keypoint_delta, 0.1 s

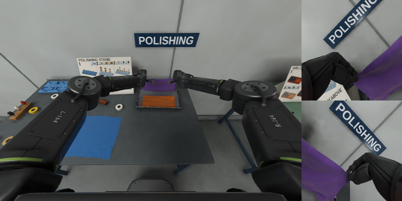R 179 455 627, 1 87 49, 3 -49 87, 0, tips 12 34 103, 18 44 105, 3 45 105, -10 39 102, -23 42 92. L -45 455 635, 2 87 49, -3 49 -87, 0, tips 12 -26 105, 17 -38 104, 4 -37 105, -10 -38 102, -23 -40 92. Base. Head 0 48. Camera 629, 0 75 67, 100 0 0

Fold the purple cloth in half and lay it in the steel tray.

R500502502500502499501497506t501509497i499494498m500498499r500500500l500501500 L500502502501501499501496506t501485495i500506498m500502499r500500500l500499500 B500500500
